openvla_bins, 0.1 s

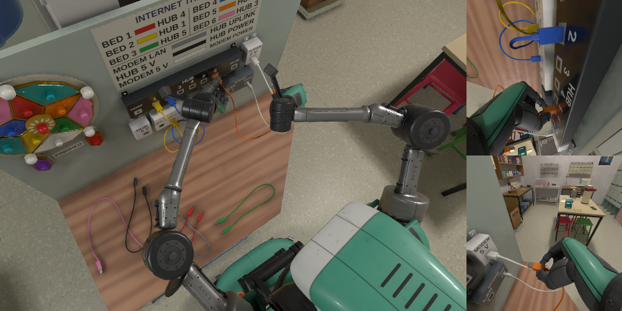R 137 -183 891, -32 -18 93, 89 -39 23, 3, tips 16 34 124, 17 58 125, 7 45 63, -10 43 56, -22 42 50. L -47 -223 905, 35 -81 48, 16 -45 -88, 0, tips 15 -39 123, 16 -59 126, 7 -45 63, -10 -44 56, -22 -42 51. Base. Camera 1099, 9 -39 -92

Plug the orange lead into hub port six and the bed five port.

128 128 128 128 128 128 0 128 128 128 128 128 128 128 128 128 128 128 128 128 128 128 127 126 128 128 128 128 0 128 128 128 128 128 128 128 128 128 128 128 128 128 128 128 128 128 128
